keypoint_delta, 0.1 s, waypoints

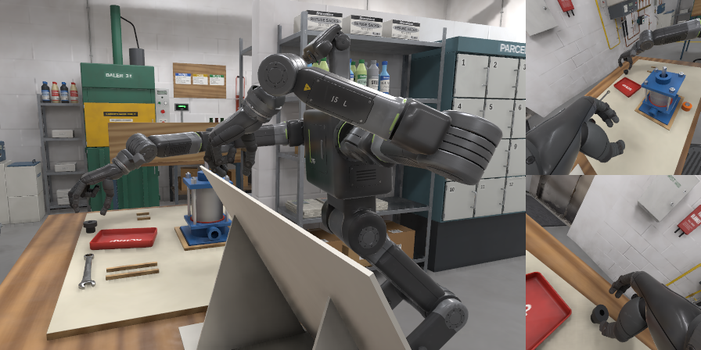R -481 264 1010, -21 97 -11, -86 -24 -44, 52, tips 15 13 125, 24 80 126, 6 80 125, -10 40 66, -21 39 59. L -57 110 747, 5 94 34, 99 0 -15, 32, tips 15 -23 125, 23 -70 126, 6 -70 125, -10 -41 66, -22 -39 60. Base. Camera 343, 0 16 99, 100 -1 0

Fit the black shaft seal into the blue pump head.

R498532503504501500496499496t500500500i500500500r500500500l501500500 L500500501504500498495500498t499500500m500500501r500500499l500500500 B500500500
